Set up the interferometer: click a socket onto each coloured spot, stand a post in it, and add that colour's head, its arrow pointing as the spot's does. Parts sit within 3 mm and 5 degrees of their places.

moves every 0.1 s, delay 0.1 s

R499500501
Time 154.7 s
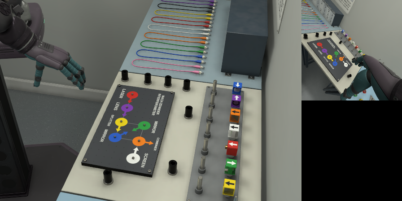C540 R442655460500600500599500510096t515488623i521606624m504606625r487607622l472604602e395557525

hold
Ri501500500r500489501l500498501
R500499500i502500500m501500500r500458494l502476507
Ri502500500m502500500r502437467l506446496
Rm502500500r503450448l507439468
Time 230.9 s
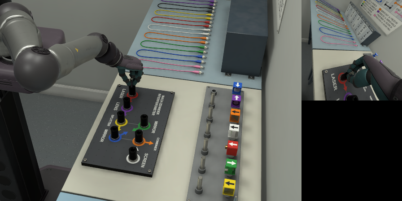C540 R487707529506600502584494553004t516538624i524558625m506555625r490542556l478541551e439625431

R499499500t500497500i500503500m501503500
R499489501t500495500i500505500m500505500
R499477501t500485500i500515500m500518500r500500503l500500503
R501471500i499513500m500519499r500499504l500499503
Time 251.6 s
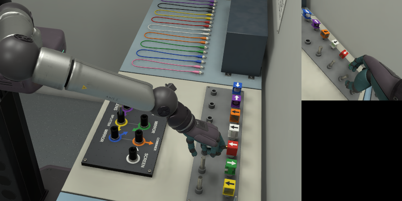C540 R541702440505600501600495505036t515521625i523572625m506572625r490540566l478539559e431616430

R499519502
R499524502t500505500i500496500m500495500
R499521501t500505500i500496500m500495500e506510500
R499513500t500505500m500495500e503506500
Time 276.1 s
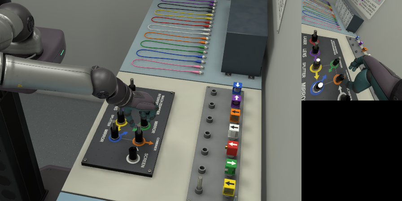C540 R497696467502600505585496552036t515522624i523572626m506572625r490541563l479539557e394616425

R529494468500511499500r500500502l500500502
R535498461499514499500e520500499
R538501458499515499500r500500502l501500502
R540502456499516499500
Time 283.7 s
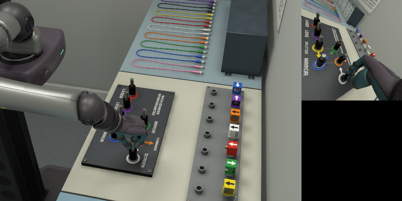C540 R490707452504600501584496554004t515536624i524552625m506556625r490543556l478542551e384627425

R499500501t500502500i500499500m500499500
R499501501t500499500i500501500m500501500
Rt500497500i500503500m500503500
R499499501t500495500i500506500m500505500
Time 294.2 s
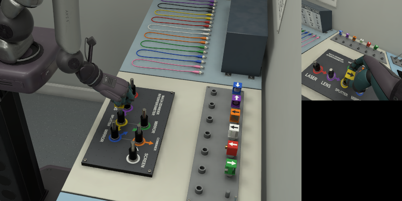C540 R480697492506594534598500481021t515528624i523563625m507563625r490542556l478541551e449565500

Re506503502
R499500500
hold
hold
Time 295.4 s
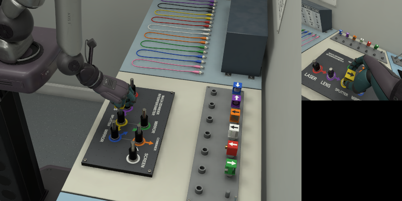C540 R480698492506594534598500481050t515514624i523579625m507578625r490541559l478540554e452566500

Rl500500503
R499498500r500500504l500500503
R499489500l500500502
R499480500r500500502l501499503
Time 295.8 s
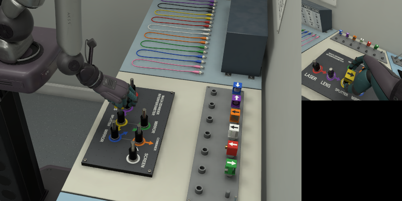C540 R480697492506594534598501481054t515512624i523581625m507581625r490541565l478540558e450565500

R503476499l501500501
R508478500499498500500l501500501
R520484500497494500500
R532490500495489500500
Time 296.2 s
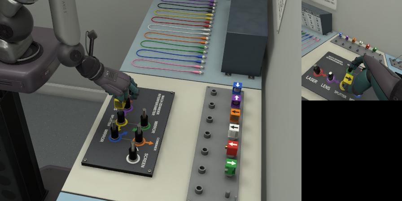C540 R483689492505594532599500483054t515512624i523581625m507581625r490540566l479539559e440559503

R545496500492481500500
R555501501489473500500
R560504501487469499500
R562506501486467498500
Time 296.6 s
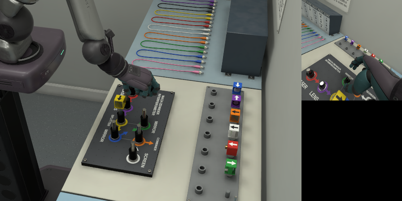C540 R504690492497598519598500518054t515512624i523581625m507581625r490540566l479539559e446562504

R562507501486467496500
R561507501487467494500
R560507502488467492500
R560507501488467491500
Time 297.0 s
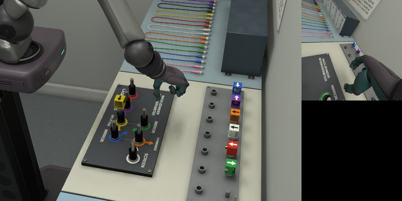C540 R524692492498600503586500552054t515512624i523581625m507581625r490540566l479539559e459571505

R560507500489467490500
R560507500490467489500
R560507500491467488500
R559507499492467487500
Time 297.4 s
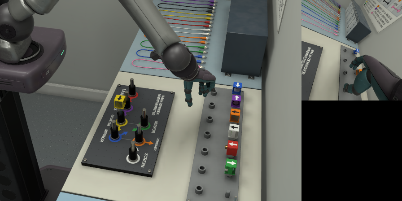C540 R546695492512599492557500582054t515512624i523581625m507581625r490540566l479539559e471584504

R558508499494469487500
R554510498496472488500
R546512498497481491500
R535514498499489494500
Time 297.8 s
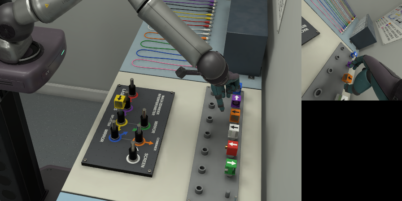C540 R567699491528596493525500597054t515512624i523581625m507581625r490540566l479539559e481601499

R522512500
R510509500500498499500
R503504500
hold
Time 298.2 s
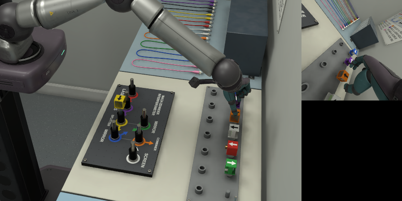C540 R573703492530595494521500598054t515512624i523581625m507581625r490540566l479539559e484610497

hold
hold
R499508498t500505500i500495500m500495500
R499516498
R499520498t500505500i500495500m500495500
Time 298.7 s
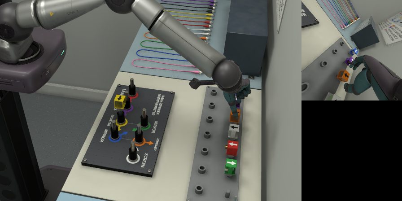C540 R573705491530595494521500598047t515516624i523577625m507577625r490540566l479539559e485612497

R499517499t500504500i500495500m500495500
R499510500t500504500i500495500m500495500
Rt500504500i500496500m500495500
R499500500t500504500i500496500m500495500
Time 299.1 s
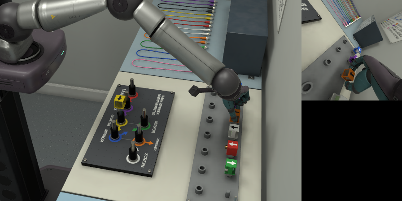C540 R573710491530595494521500598036t515520624i523571625m506571625r490540566l479539559e486615497

Rt500504500i500496500m500495500
Rt500504500i500496500m500495500
Rt500504500i500496500m500495500
Rt500504500i500496500m500495500
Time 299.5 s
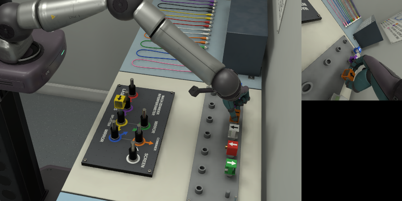C540 R573710491530595494521500598026t515525624i523567625m506565625r490540566l479539559e486615497

Rt500504500i500495500m500495500
Rt500502500i500499500m500499500
Rt500508498i500497499m500497498r500500498l500500499
Rt501513496i500495498m499495497r500500497l500500497
Rt501514496m499494497
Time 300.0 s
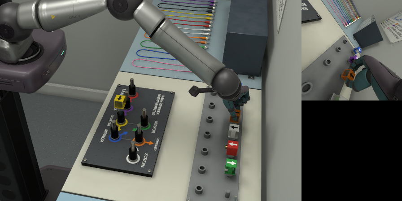C540 R573710491530595494521500598023t516527624i523565625m507564625r490541565l479539559e486615497

Ri499492498m499492497r500500497l501500497
Rt500512497r499500497
Rl500500498
R498493499r500500497l500500498
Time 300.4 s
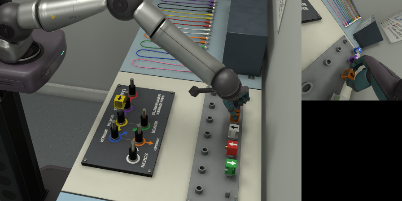C540 R573710491530595494521500598021t516528624i523565625m506564625r490540561l479540555e486615497

R498484499
R495476498500503499500r500501497l500501498
R488474497500508500500
R480477496500517500500
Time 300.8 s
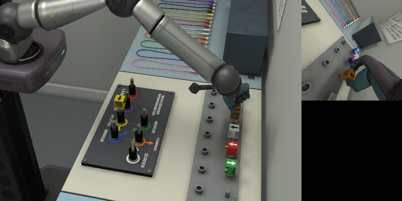C540 R572705491531595493523500597021t515528624i523564625m506564625r490541558l479540553e484608498

R472481494500528500500r500501498l500501498
R467485493500537500500
R465488493500542500500
R465491493500544500500r499502499e473458516
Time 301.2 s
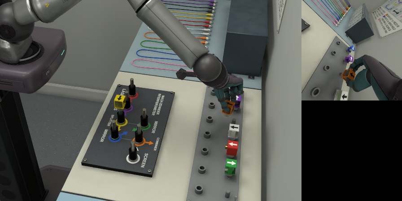C540 R563698489526595483556499583021t515528624i523564625m506564625r490542556l478541551e475590504

R466493492500544500500
R466493492500544501500
R465494491500543501500
R465494492500543501500
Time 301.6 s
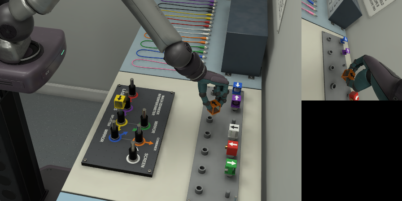C540 R551696485514595472591499542021t515528624i523564625m506564625r490543556l478541551e466578510

R465494491500544501500
R466493491499544501500
R467493491499544500500
R468493490499544500500
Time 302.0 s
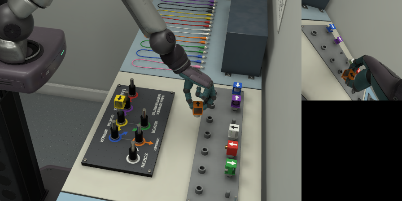C540 R538694482496595470599500489021t515528624i523564625m506564625r490543556l478541551e462576528

R468493490499544500500e492502527
R469492489499544500500
R469492489499544500500
R469492489500544500500
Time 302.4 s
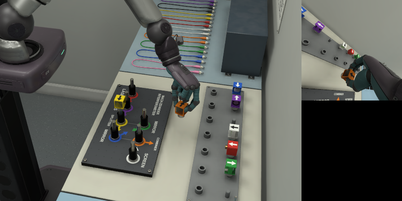C540 R524691478479595477574500433021t515528624i523564625m506564625r490543556l478541551e459577536

R468493489500544500500
R468493489500543500500
R468493488499543500500
R466493487499544500500
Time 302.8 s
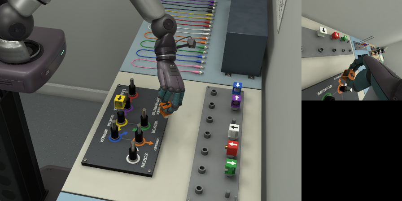C540 R513690476471595490535501406021t515528624i523564625m506564625r490543556l478541551e460578537

R464494486500544500500
R464498487500537500500
R467502488500525500500
R474505491500513500500
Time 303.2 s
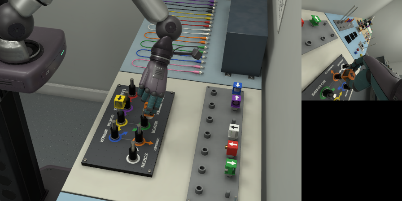C540 R500688472470595505486501401021t515528624i523564625m506564625r490543556l478541551e462579534

R484506494
R493505496
hold
R499501499
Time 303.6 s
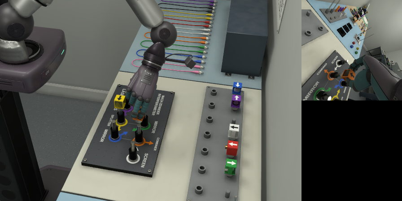C540 R495690471470595507478501402021t515528624i523564625m506564625r490543556l478541551e463579534

hold
hold
R500503498500498500500
R501506497501495500500
R500509497
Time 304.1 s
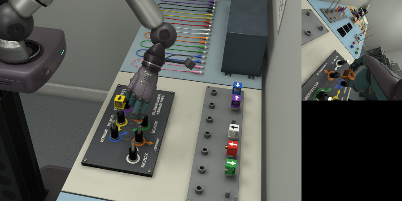C540 R495691471470595507480500402021t515528624i523564625m506564625r490543556l478541551e463580534

R499509498
R499509499
R499509499
R499509499
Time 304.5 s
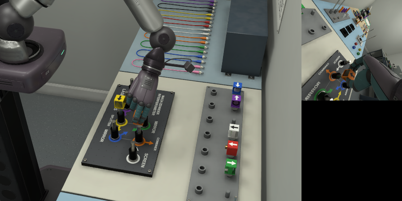C540 R495695470470595506483501402021t515528624i523564625m506564625r490543556l478541551e465582534

R499507499
R499504499
hold
hold
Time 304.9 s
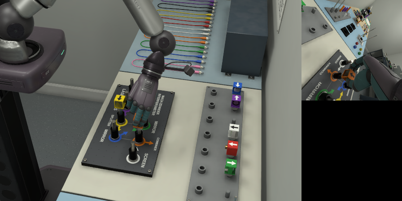C540 R496697470470595506483501402021t515528624i523564625m506563625r490543556l478541551e466583534

R499501499t501509498i499494498m500494498
R499502499t500503499i500498499m500498499
Rt500499500i500501500m500501500
R499502500500500500500t500497500i500504500m500504500
Rt500496500i500506500m500506500
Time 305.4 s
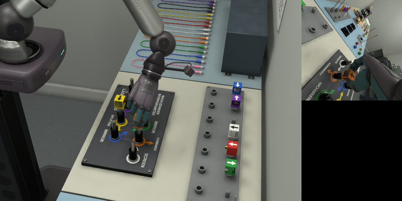C540 R496698470470595506483501402024t515526624i523565625m506564625r490543556l478541551e466583534

Rt500485500i500517500m500517500r500498504l500499504
Rt500488500i501514500m500514500l500499503
R498499499m500509500r500498507l501498505
Ri500502500r500500504l500500503
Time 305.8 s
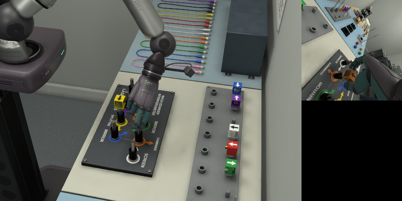C540 R496698470470595506483501402051t515514624i523580625m506580625r490541559l478540554e466583534

Rr500500504l500500503
Rl500500502
R499494499r500500502
R499484499r500500502l501500501
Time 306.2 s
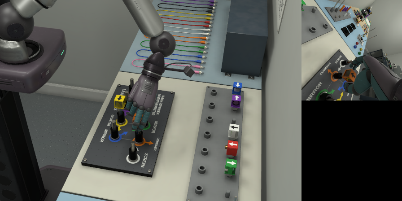C540 R495698470470595506483501402054t515512624i523581625m506580625r490541564l478540558e466583534

R501477499500498500500l501500501
R506476498500496500500r500499501l501500501
R514481497500488501500
R523488495500477501500l500499501
